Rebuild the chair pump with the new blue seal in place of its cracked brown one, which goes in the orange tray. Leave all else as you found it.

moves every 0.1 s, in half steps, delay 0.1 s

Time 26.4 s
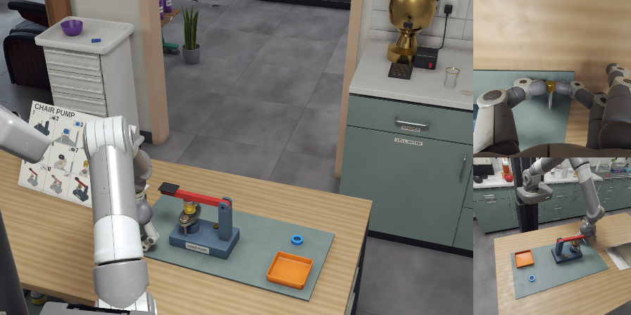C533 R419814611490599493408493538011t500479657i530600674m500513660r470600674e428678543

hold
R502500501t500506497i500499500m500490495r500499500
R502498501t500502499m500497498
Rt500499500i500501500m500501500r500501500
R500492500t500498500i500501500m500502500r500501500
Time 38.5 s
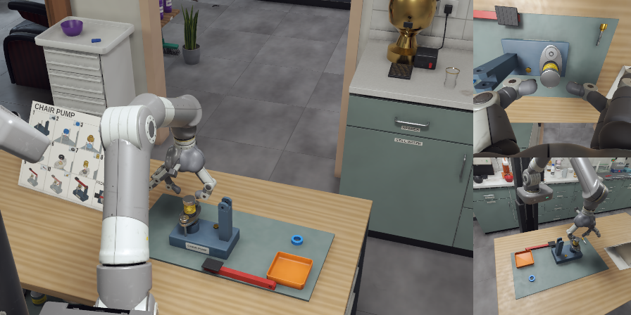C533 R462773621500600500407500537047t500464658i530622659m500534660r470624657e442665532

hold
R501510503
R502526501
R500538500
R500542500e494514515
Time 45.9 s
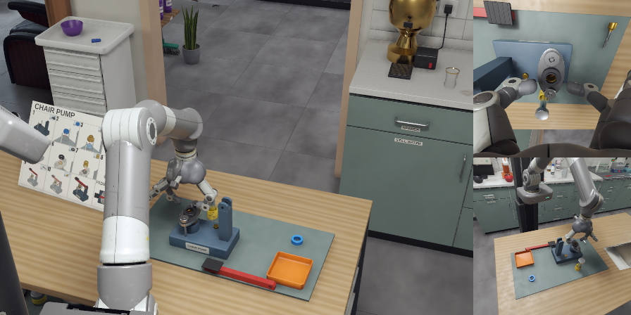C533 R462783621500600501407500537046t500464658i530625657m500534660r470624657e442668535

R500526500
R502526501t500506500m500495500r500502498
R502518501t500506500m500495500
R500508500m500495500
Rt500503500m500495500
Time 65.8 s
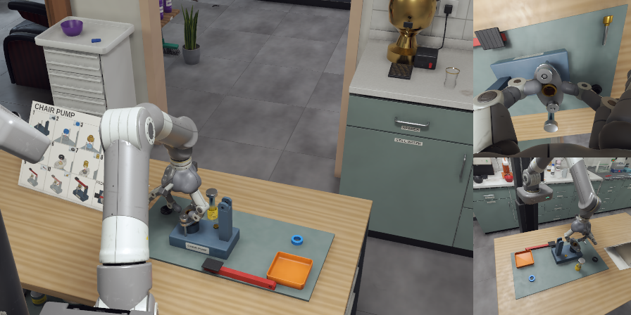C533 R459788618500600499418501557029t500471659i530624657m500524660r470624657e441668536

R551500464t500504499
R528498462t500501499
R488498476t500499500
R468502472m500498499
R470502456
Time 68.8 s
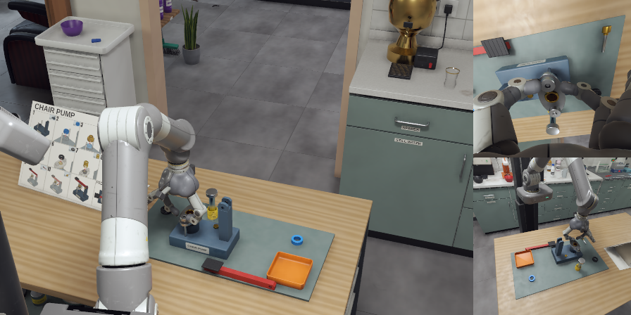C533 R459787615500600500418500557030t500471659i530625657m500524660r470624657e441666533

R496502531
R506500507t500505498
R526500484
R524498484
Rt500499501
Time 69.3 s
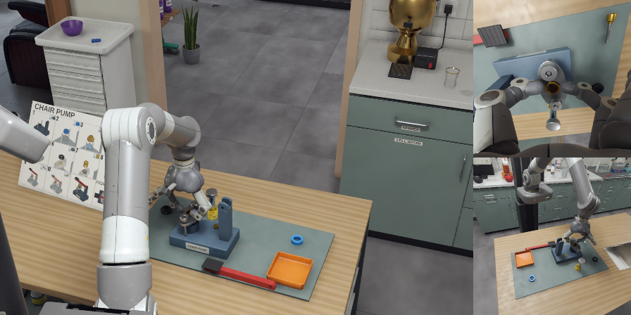C533 R462788616500600500418500557026t500475657i530625657m500524660r470624657e442667535

hold
hold
R516500487
R527500476
R507500477
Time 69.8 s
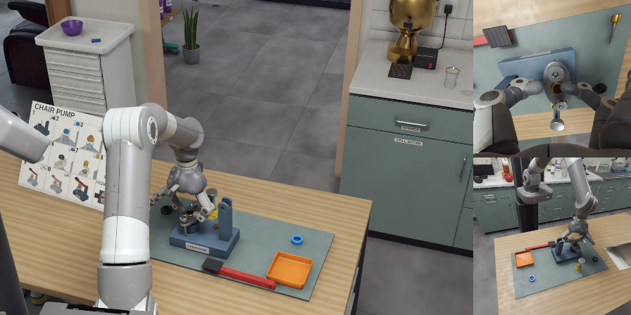C533 R464788614500600500417500556027t500474658i530625657m500524660r470624657e442667534

R479498481
R469502470
R472502457
R491500458m500495498
R501502470m500494498
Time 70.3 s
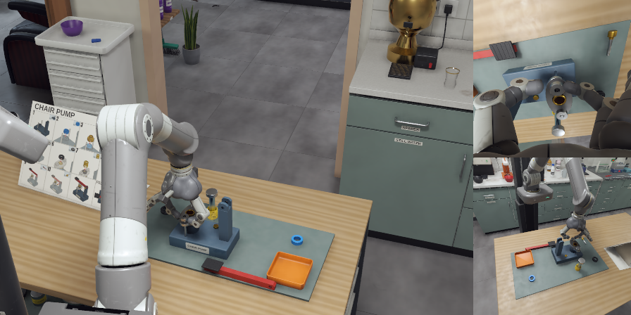C533 R460787606500600500417500556030t500474658i530625657m500527661r470624657e441661528

R476502506m500494498
R450500538
R470500538m500499500
R512500524m500502501
R532498532
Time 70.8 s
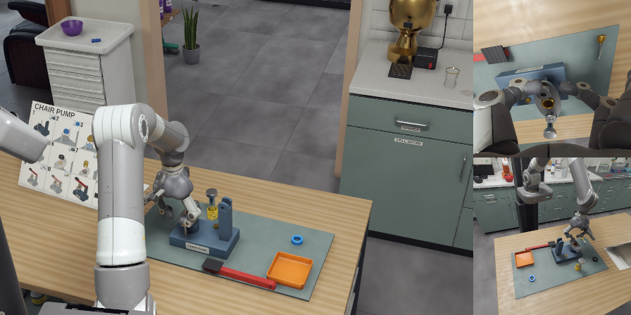C533 R455787610500600499418501557028t500471659i530625657m500523660r470624657e439664531

R529500546
R507502542t500503498
R496502526t500504498
R523500492t500504498
R551500462t500503499
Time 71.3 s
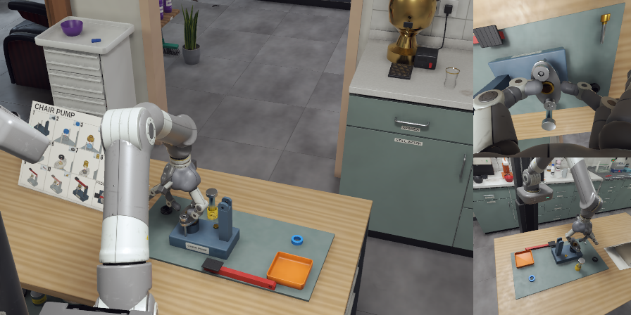C533 R459788618500600499417501556028t500473658i530625657m500524660r470624657e441668536

R530498462t500501500e504482480
R488498476t500499501
R468502472
R475500460
R496498460m500496498
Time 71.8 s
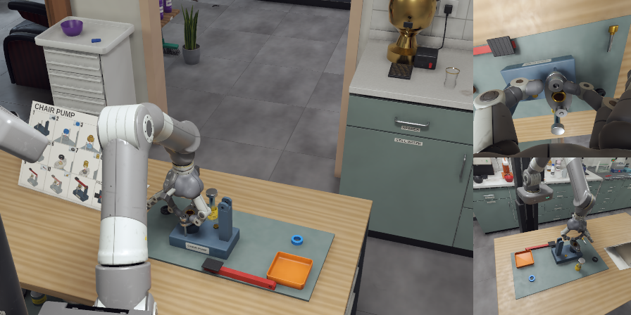C533 R460787608500600500417500556030t500474658i530625657m500527661r470624657e441662529

R502500473m500496498
R474502507
R449500538
R470500538m500500501
R511502521m500501501
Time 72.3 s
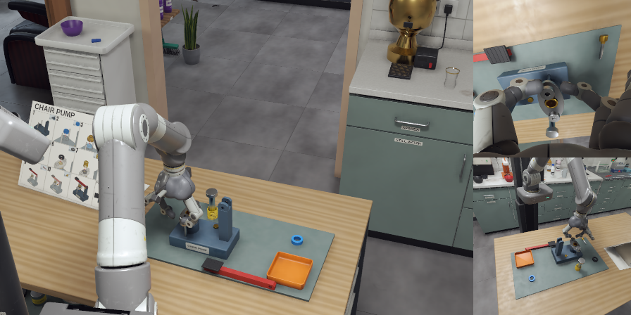C533 R454788610500600499418501557028t500472658i530625657m500524659r470624657e438663530

R533504515
R530512512
R512510503t500502499
R503502499
hold
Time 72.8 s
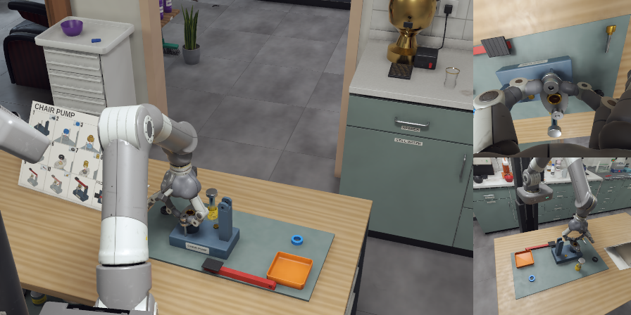C533 R459789612500600500417500556028t500473658i530625657m500524660r470624657e441665532

hold
hold
hold
R498498499
hold
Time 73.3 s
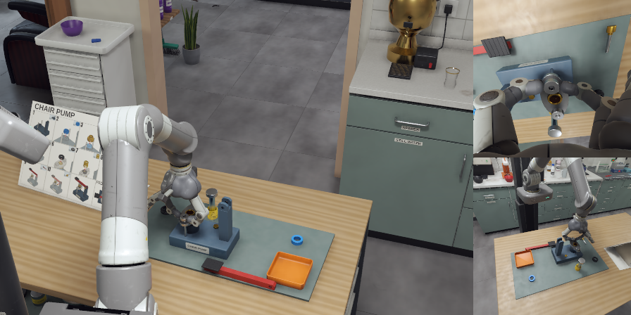C533 R459789612500600500417500556027t500474658i530625657m500524660r470624657e441665532

hold
hold
Rt500499500m500495500
hold
Rm500495500
Rm500495500
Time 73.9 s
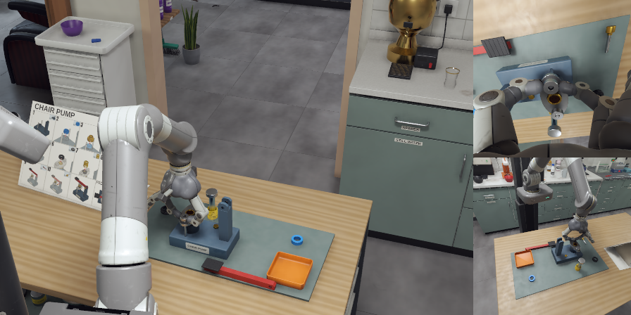C533 R459789612500600500417500556024t500473658i530625657m500520660r470624657e441665532

Rt500503499i500500501m500497498
Rt500507497i500496504m500490494r500494505
Rt500512495i500493506m500484491r500493506
Rt500512495i500493506m500483491r500492506
Rt500512495i500492506m500482491r500492506
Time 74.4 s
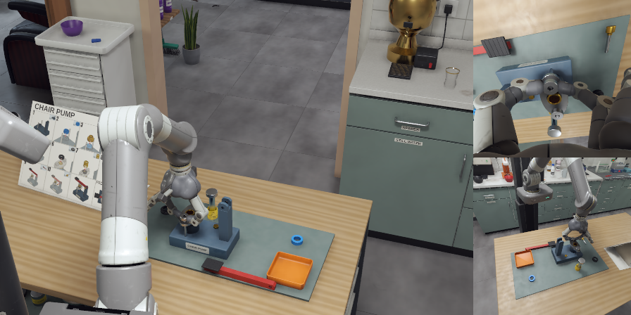C533 R459789612500600500417500556019t500475657i530620661m500518659r470619662e441665532

Ri500492506r500492506
R500500500500492500500i500492506r500492505
R500498500500476500500i500492505r500492505
R500498500500464500500i500492505r500492505
R500498500500462500500i500492505r500492505
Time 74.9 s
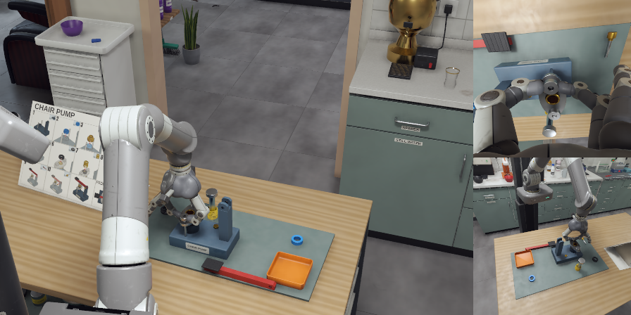C533 R459789612500600500411500546019t500476657i530608670m500518659r470607670e441665532

R501500498500464500500i500492505r500492505
R501500498500462500500
R500498500500462500500
R500498500500464500500
R498498499500472500500
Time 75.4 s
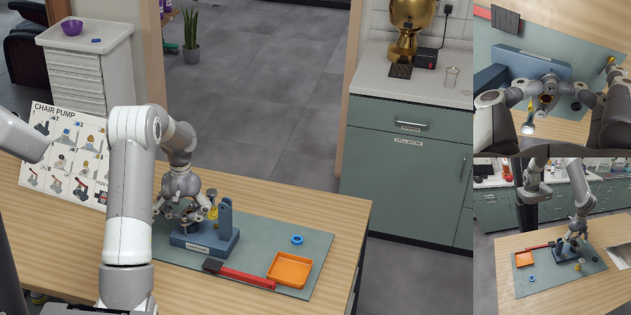C533 R459789612500600500401500511019t500476657i530599675m500518659r470598675e445664531

hold
R500500500500498500500
hold
hold
R500500500500516500500
R500502500500532500500
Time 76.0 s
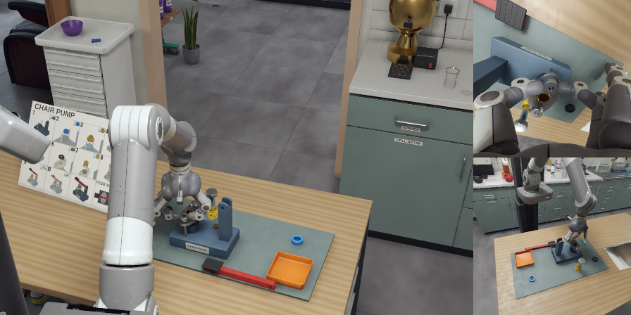C533 R459789612500600500400500503019t500476657i530599675m500518659r470598675e446664531

R500502500500538500500
R500500500500538500500e481502503
R500498500500538500500
R500498500500538500500
R500498500500538500500
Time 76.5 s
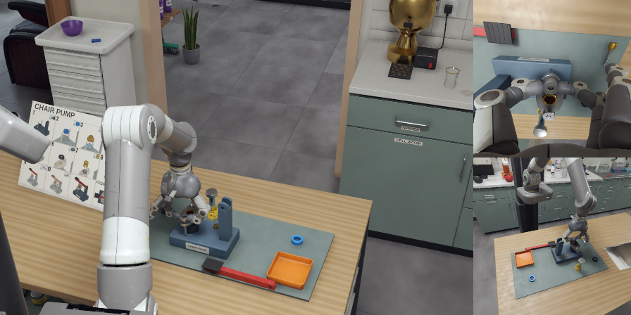C533 R459789612500600499409500542019t500476657i530599675m500518659r470598675e442665532

R500498500500536500500
R500498500500536500500
R502498501500538500500
R502498501500538500500
R500498500500532500500
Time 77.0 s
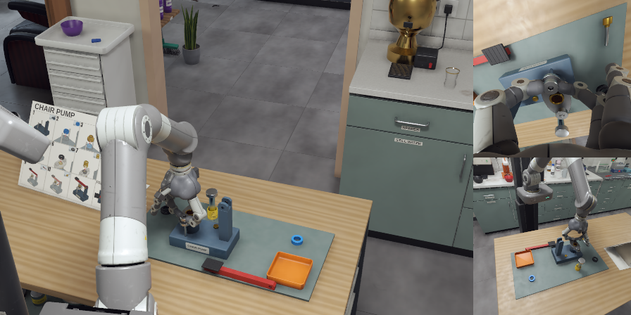C533 R459789612500600499428500569019t500476657i530599675m500518660r470598675e440665532

R500498500500504500500
R500498500500476500500
R500498500500464500500
R500498500500462500500
R500498500501462498500
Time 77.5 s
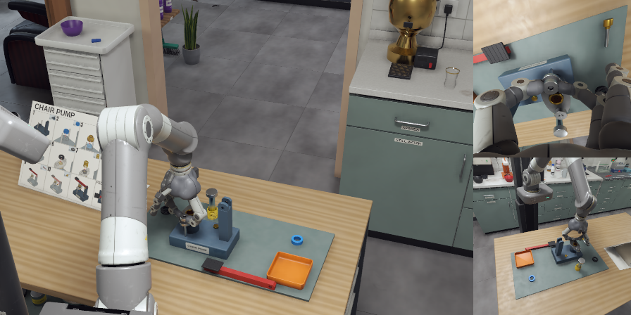C533 R459789612500600499421500562019t500476657i530599675m500518660r470598675e440665532

R500498500500462500500
R500498500500462500500
R500498500500462500500
R501498498500462500500
R500498500500462500500
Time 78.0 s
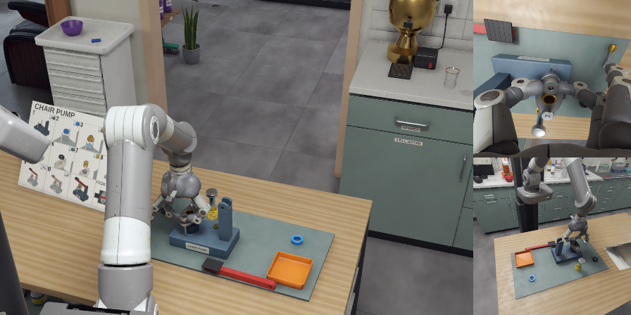C533 R459789612500600500404500529019t500476657i530599675m500518659r470598675e444664532

R499498497500462500500e503498499
R499498497500466500500
R500500500500480500500
R502500501
hold
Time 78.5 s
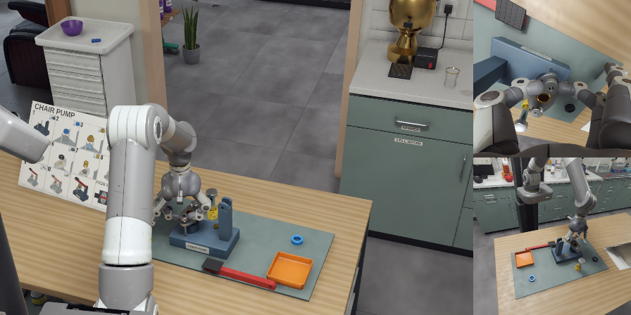C533 R459789612500600500400500501019t500476657i530599675m500518659r470598675e445664531

hold
R500494500
R498488499
R491476505
R480470513499500502500
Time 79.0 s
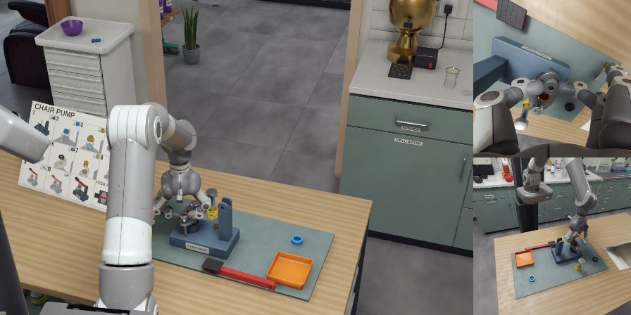C533 R459787612500600500400500502019t500476657i530599675m500518659r470598675e445663531

R453484531499500504500
R430506547500500504500
R418522556500500506500
R418530556500500506500
R423540553502502507500
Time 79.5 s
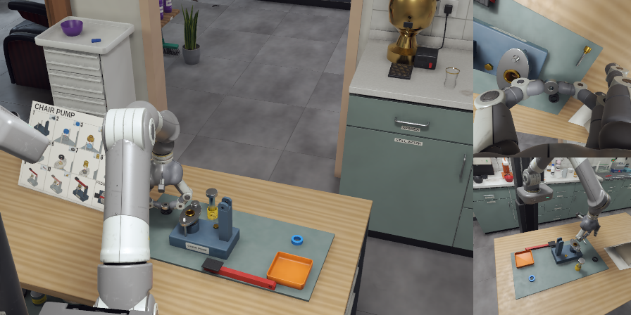C533 R440788624496600499400496502019t500476657i530599675m500518659r470598675e440671538

R431554548502502505500
R447574535502500505500
R465588523
R485582511
R497568503
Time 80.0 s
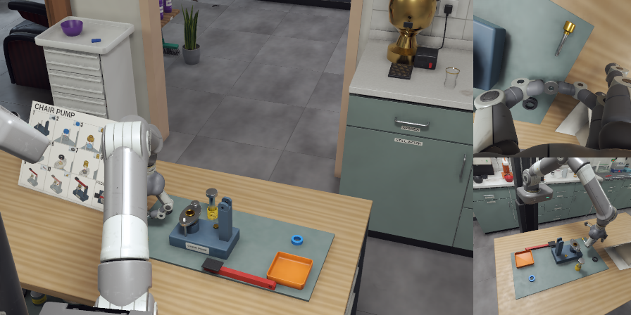C533 R427806633492600499400492502019t500476657i530599675m500518659r470598675e436684548

R501546498
R501528498e495514507
R502512501e495506502
hold
hold
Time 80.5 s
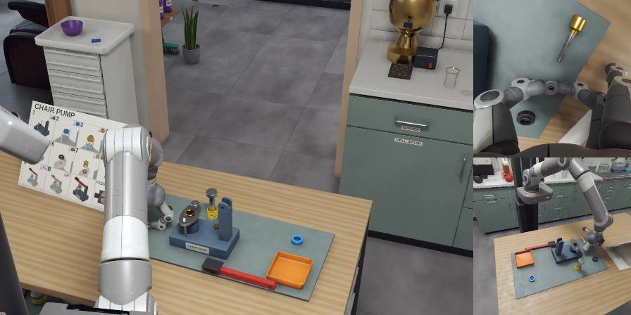C533 R427815633492600500400492502019t500476657i530599675m500518660r470598675e436690552

hold
R500500500t500505498m500490496
Rt500500501m500499500
R500498500t500498500m500501500
R500492500t500497500m500502499
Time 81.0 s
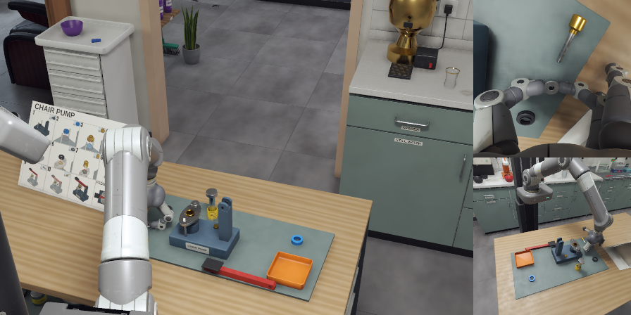C533 R427814633492600500400492502021t500476657i530599675m500520661r470598675e436689552

R501466498t500496500m500502499
R503436499500502500500t500492500i500507496m500509499r500508496
R513414499500510500500t500492501i500514491m500511500r500515491
R525408497498518499500t500495501i500514491r500519488
R538424498496528499500i500514490m500504500r500515489
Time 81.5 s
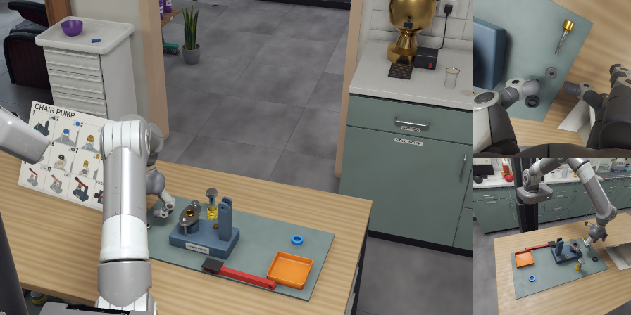C533 R429799633492600501401492507038t500467657i530608670m500529660r470608670e436683547

R545446496497534497500i500513490r500511492
R547466495497536497500i500510492r500508493
R546474497497536497500
R547480495497536497500i500503497r500503497
R547484495499536497500r500505496
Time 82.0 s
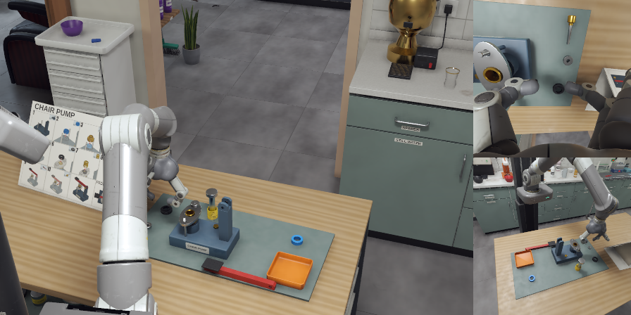C533 R443786632495600501410495543042t500466658i530623658m500531660r470621660e438675542

R547486495499536497500
R549486496499536497500r500503497
R548486498497536497500e498500499
R547486495497536497500e497502501
R545488496499536497500
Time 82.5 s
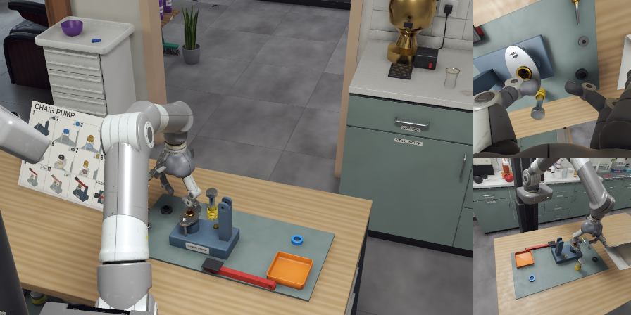C533 R456782630498600500430498572042t500466658i530624657m500531660r470625657e439674541

R547494495499536497500
R545504496499532497500
R536514497499526497500
R520512499499516497500
hold
